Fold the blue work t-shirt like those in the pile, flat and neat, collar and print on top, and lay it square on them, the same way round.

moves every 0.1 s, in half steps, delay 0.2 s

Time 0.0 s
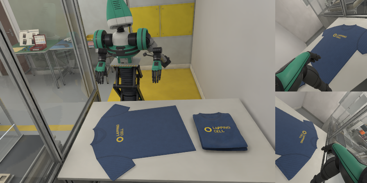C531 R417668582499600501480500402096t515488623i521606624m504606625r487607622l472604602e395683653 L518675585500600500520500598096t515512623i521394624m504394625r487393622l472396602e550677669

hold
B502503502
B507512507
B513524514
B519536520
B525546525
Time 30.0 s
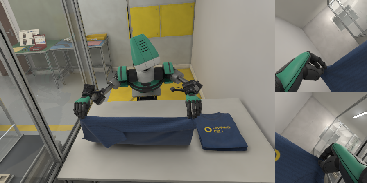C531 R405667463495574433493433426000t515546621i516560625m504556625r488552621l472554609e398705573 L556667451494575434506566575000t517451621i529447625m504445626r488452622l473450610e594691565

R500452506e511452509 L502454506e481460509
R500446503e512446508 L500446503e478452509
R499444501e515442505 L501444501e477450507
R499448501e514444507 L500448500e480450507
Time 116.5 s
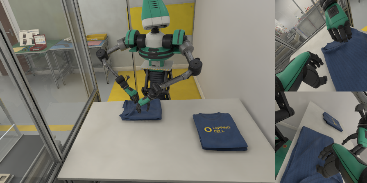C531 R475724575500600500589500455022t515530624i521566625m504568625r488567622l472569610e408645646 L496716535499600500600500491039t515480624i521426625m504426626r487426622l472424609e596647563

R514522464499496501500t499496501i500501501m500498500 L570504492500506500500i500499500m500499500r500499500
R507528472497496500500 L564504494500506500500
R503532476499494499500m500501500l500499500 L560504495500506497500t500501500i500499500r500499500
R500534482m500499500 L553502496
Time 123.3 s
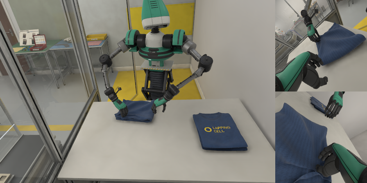C531 R448736552500600500580500441019t516530624i521564625m504564625r488565622l472567610e415651637 L521717532500600500599500483042t515482624i521425625m504425626r487424622l472423609e611645568

R485472522500524500500t499497500i500502500m500502500r500501500l500501500
R504464531500528500500t500498500m500501500
R508458539500528500500m500501500r500502500l500502500
R509464540500528500500m500501500
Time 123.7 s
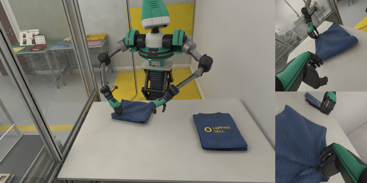C531 R439732556500600500571500430024t515527624i521566625m504566625r488566622l472568610e409646646 L521717532500600500599500483042t515482624i521425625m504425626r487424622l472423609e611645568

R509474537501530499500i500501500
R512482535501530499500m500501500r500501500
R516482534501530499500i500502500m500501500r500501500l500501500
R522484531500530500500m500501500
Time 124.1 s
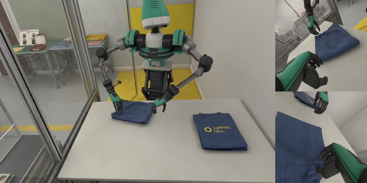C531 R441725564500600500555500417025t515526624i521567625m504567625r488567622l472569610e405640656 L521717532500600500599500483042t515482624i521425625m504425626r487424622l472423609e611645568

R525486531500530500500t500499500m500501500r500501500l500502500
R529486530501528499500m500501500
R531486529501528499500t500498500i500501500m500501500r500501500e499498517
R534488526501528501500m500501500e499500511
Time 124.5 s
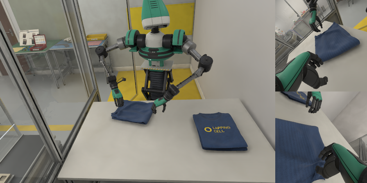C531 R446722570500600499537499407027t515526624i521568625m504568625r488568622l472571610e404638662 L521717532500600500599500483042t515482624i521425625m504425626r487424622l472423609e611645568

R538490525500528500500m500501500r500501500l500501500
R540492524500526500500m500501500
R540492524500526500500t500499500i500501500m500501500r500501500l500501500
R543492521500524500500
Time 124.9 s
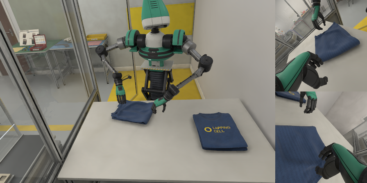C531 R453719575500600500518500402030t515524624i521569625m504569625r488569622l472572610e404639665 L521717532500600500599500483042t515482624i521425625m504425626r487424622l472423609e611645568

R543494521501522499500m500501500r500501500l500501500
R541496520501522499500
R540498518500520500500t500499500i500501500m500501500r500501500
R540498515500518500500
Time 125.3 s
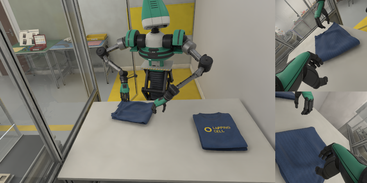C531 R461718580500600500501500400031t515524624i521570625m504570625r488570622l472573610e405643664 L521717532500600500599500483042t515482624i521425625m504425626r487424622l472423609e611645568

R537498515501518501500l500501500
R533498513501516501500
R529500512500514500500
R519500507500508500500
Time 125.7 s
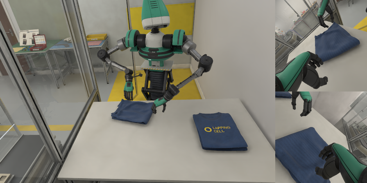C531 R468717582500600500489500401033t514523624i521571625m504571625r488571622l472573610e407648661 L521717532500600500599500483042t515482624i521425625m504425626r487424622l472423609e611645568

hold
hold
hold
B500500499
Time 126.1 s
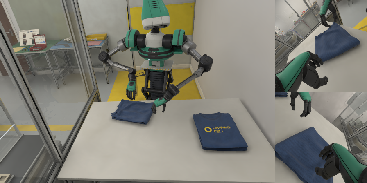C531 R472717584500600500483500401033t514523624i521571625m504571625r488571622l472574610e409652659 L521717532500600500599500483042t515482624i521425625m504425626r487424622l472423609e611645568

B499501497
B498503494
B497504490
B497505487
B496506485
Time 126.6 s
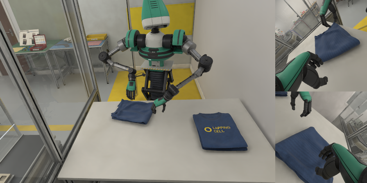C531 R472717584500600500482500402033t514523624i521571625m504571625r488571622l472574610e410652660 L520717532500600500598500482042t515482624i521425625m504425626r487424622l472423609e611645568

B496506484
B496506483
B496506483
B496506484
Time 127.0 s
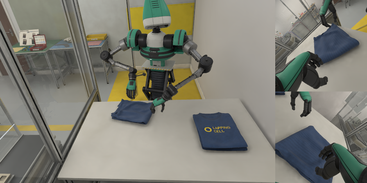C531 R472717588500600500478500403033t514523624i521571625m504571625r488571622l472574610e414652667 L518717534500600500597500478042t515482624i521425625m504425626r487424622l472423609e610645564

B496505486
B497505488
B498504491
hold
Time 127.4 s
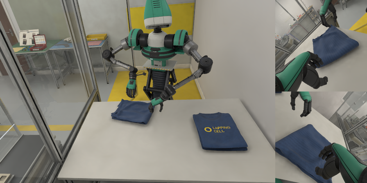C531 R472717591500600500473500404033t514523624i521571625m504571625r488571622l472574610e417652673 L515717535500600500596500473042t515482624i521425625m504425626r487424622l472423609e609645562

hold
hold
hold
hold
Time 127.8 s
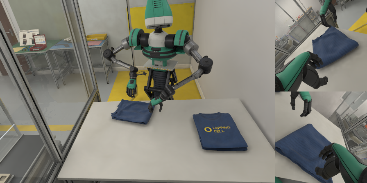C531 R473717592500600500472500404033t514523624i521571625m504571625r488571622l472574610e418652673 L515717535500600500596500472042t515482624i521425625m504425626r487424622l472423609e609645561

hold
hold
hold
hold
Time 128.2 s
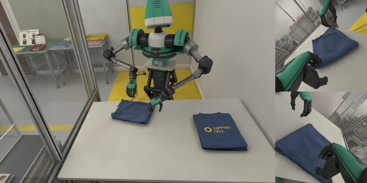C531 R472717592500600500472500404033t514523624i521571625m504571625r488571622l472574610e418652673 L515717535500600500596500472042t515482624i521425625m504425626r487424622l472423609e609645561

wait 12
B499502500
B494508500
B488518500
B482527500
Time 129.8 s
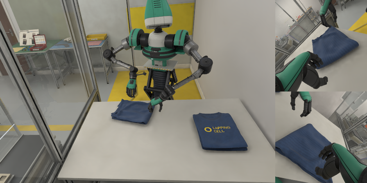C531 R473717592500600500472500404033t514523624i521571625m504571625r488571622l472574610e419652674 L515717535500600500596500472042t515482624i521425625m504425626r487424622l472423609e610645561

B479533501
B477534501
B479532501
B483525500
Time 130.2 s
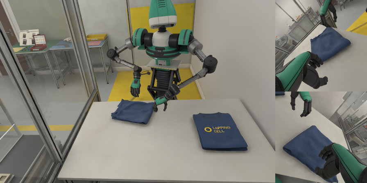C531 R487717594500600500472500404033t514523624i521571625m504571625r488571622l472574610e434652675 L529717537500600500596500472042t515482624i521425625m504425626r487424622l472423609e625645563

B489516500
B495507498
B499502488
B500500471
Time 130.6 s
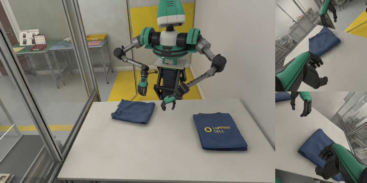C531 R498717595500600500472500404033t514523624i521571625m504571625r488571622l472574610e443652677 L541717539500600500596500472042t515482624i521425625m504425626r487424622l472423609e634645565

B500500454
B500500441
B500500433
B500500431
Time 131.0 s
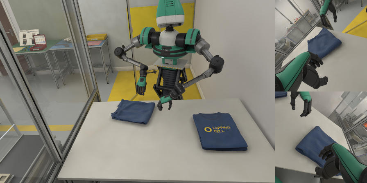C531 R493717600500600500466500406033t514523624i521571625m504571625r488571622l472574610e444652685 L531717540500600500594500465042t515482624i521425625m504425626r487424622l472423609e627645560

B500500436
B500500446
B500500462
B500500480
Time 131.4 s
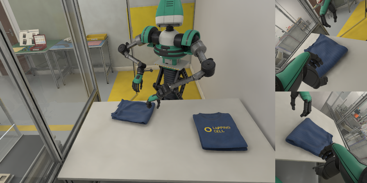C531 R483717615500600500447500415033t514523624i521571625m504571625r488571622l472574610e454652710 L508717549500600500585500447042t515482624i521425625m504425626r487424622l472423609e604645547

hold
hold
hold
hold
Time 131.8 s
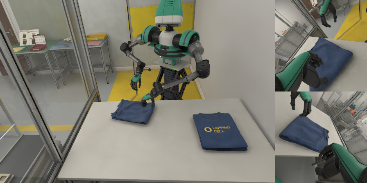C531 R481717619500600500443500418033t514523624i521571625m504571625r488571622l472574610e456652714 L503717551500600500582500442042t515482624i521425625m504425626r487424622l472423609e600645545

R505500490500506500500t501499500i500501500m500501500r500501499 L498500494
R511500482500512500500l500501500 L497500487
R514500474500518500500r500501500 L496500480
R516498470500520500500t500498500i500501500m500501500r500501500l500501500 L493500477500498500500
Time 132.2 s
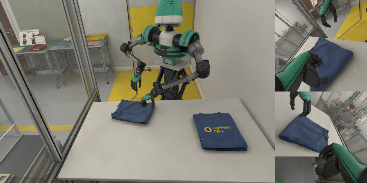C531 R482717617500600500439500420034t515522624i521572625m504572625r488572621l472574610e456654711 L503717550500600500582500443042t515482624i521425625m504425626r487424622l472423609e600645546

R519498467500522500500r500501500 L492498475
R521500466500524500500i500501500m500501500r500501500l500501500 L492498475m500499500l501499500
R522502462500526500500r500501500 L493500474500498500500
R524502460500528500500t500499500i500501500m500501500r500502500l500502500 L492500473
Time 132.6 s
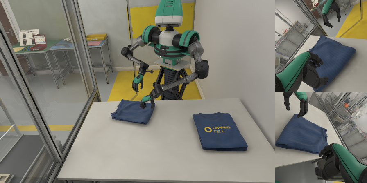C531 R486717611500600500428500431037t515521624i521573625m504573625r488573621l472575610e459662701 L501717545500600500582500443042t515482624i521425625m504425626r487424622l472422609e598646546

R527502458500528500500m500501500 L492500473
R527502458500530500500t500498500i500502500m500502500e531532427 L490500474t500501500i500499500r500499500
R528502456501530501500 L492502473500498500500
R530502455501530501500r500501500l500501500 L490502474
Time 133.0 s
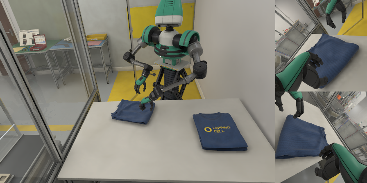C531 R491718602500600500415500447039t515520624i521574625m504574625r488575621l472577610e465670687 L499717540500600500583500444043t515482624i521425625m504424626r487424622l473422609e594646546

R530502455500530500500 L490502474499498501500
R530502455500532500500t500499501i500501501m500501500r500501500l501502500 L490502477499498501500
R531504457500532500500r500501500 L492502475
R532508458500530500500t500499500i500501500m500501500r500501500 L491504478500498500500m500499500l500499500
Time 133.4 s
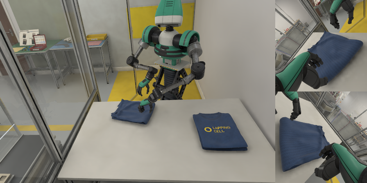C531 R496718593500600500406500467042t515518624i521575625m504575625r488576621l472578610e474675673 L497718534500600500584500445044t515482624i521424625m504424626r487423622l473422609e591647546

R531510459500528500500 L493506480
R529512461500528500500t500499500m500501500r500501500 L493510483t500501500i500499500r500499500
R529514464500526500500 L493514483
R529514466499524501500i500501500l500501500e547496453 L492518485
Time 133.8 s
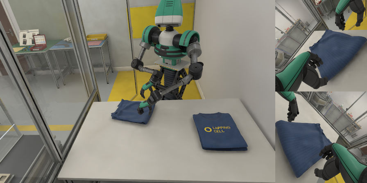C531 R502720585500600501401500485044t515518624i521576625m504576625r488577621l473579610e483677664 L496719530500600500584501446044t515482624i521424625m504423626r487423622l473421609e588648547

R527514468499522501500e535488453 L494518487
R524512470500522500500e528482454 L495518488499500499500m500499500
R520512474500520500500e525482459 L495518491
R517510480500516500500e523484469 L496514493
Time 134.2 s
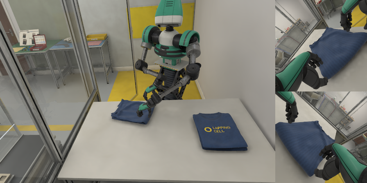C531 R508724578500600500400500504045t515517625i521577625m504577626r488577621l473579610e494676651 L494723527500600500584500446045t515483624i521423625m504423626r487423622l473421609e582650549

R511506488 L497508497
hold
R501498501499500499500
hold
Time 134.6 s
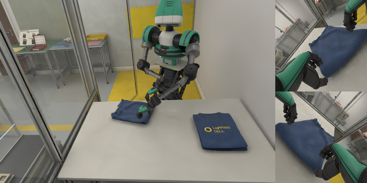C531 R511725575500600500401500512045t515517625i521577625m504577626r488577621l473579610e497673647 L493725526500600500584500446046t515483624i521423625m504422626r487423622l473421609e580650550

R500500500
hold
hold
hold
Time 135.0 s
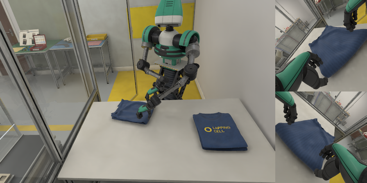C531 R511725575500600500401500512045t515517625i521577625m504577626r488577621l473580610e497674647 L493725526500600500584500446046t515483624i521423625m504422626r487423622l473421609e580650550

hold
L499498499
L497498500
hold
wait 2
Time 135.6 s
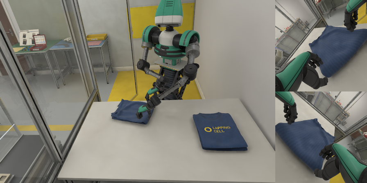C531 R511725575500600500401500512045t515517625i521577625m504577626r488577621l473579610e497674647 L493725526500600500584500446046t515483624i521423625m504422626r487423622l473421609e580650550

R503500500501500504500i500499500l500499500 L504500502501500504500i500501500m500501499
R507502502502500509500t500501500m500499500r500499500e502490487 L508502503501500507500t500498500i500502500m500502499r500502500l500501500
R510506502504500510500t501506499i500497499m500498499l500498500 L512506505502500509500t500495500
R508510501504500510500t500503500i500498500m500497500r500498500l500500499 L512510505504500510500t500498500i500502500m500502500l500502500
R508514501505500512500t500505500i500498500m500499500r500498500l500498500e515490484 L511514506505500512500t500496500i500502500r500502500l500502500
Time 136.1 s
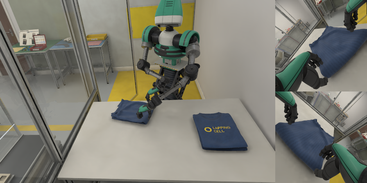C531 R512726575496600501401496512042t515518624i521576625m504576625r488577621l473578610e498672645 L494725527496600501584504446042t515481624i521425625m504424625r487424622l473421609e583651549

R507518502505500514500t501510498i500495499m500497499r500497500l500497500e515488481 L508518506506500513500t501489498i500506499m500503500r500503500l500503500
R504520502505500514500t500501500i500499500m500499500e518490484 L505520503505500514500t500501500i499500500m500499500
R503524500505500512500t500505499i500497500m500497500r500498500l500498500 L505524503503500513500t500495499i500503500m500502500l500502500
R500526500502500509500t499495501i500500501m500499501 L501524501504498510500t499504501i500500501
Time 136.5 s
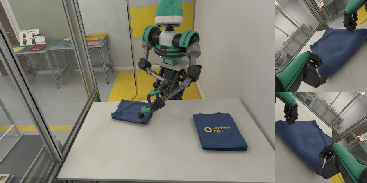C531 R513729575486599505402486511031t516526623i521572625m504573625r488574621l473575609e502671642 L495729528487599505583513446032t516474623i521429625m504426625r487427622l473424609e586655551

R499526501502500506500t500501500 L500524503502500506500t500498500i500501500m500501500
R499516501t500496501e503494495 L499516501t500503501m500501501
Re494488490 L499506501
R499500501m500499500r500499500l500499500e488484489 Lr500501500l500501500
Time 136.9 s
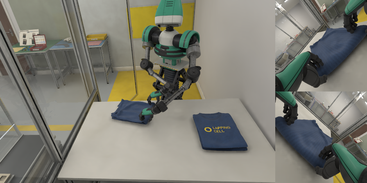C531 R513734575482598507402481511032t515524624i521572626m504572626r488573621l473575609e505670640 L495733528482598506582518446033t515476624i521429625m504427625r487427622l473425609e585658553

R499508501501500501500e495488491 L499508501500500503500m500501500
R496516501500500503500e503492492 L497516500501500504500
R499516501e504498496 L499516501
hold
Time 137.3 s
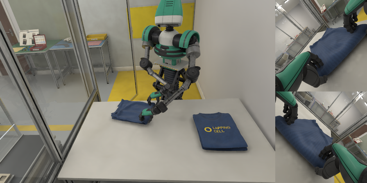C531 R512736576481598507403480511034t515522625i521572626m504571626r488572621l473574609e504668638 L495735528481598507582520447034t515478625i521429625m504428626r487428622l473426609e583659554

hold
hold
L500500500
Re498494494
Re495486488
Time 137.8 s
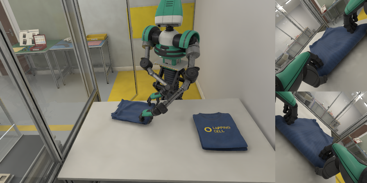C531 R512737576481598507403480511034t515522625i521572626m504571626r488572621l473574609e504668638 L495736528480598507582520447034t515478625i521429625m504428626r487428622l473426609e583659554

Re494482487
R500502500 L500502500
R500504500 L500504500
hold
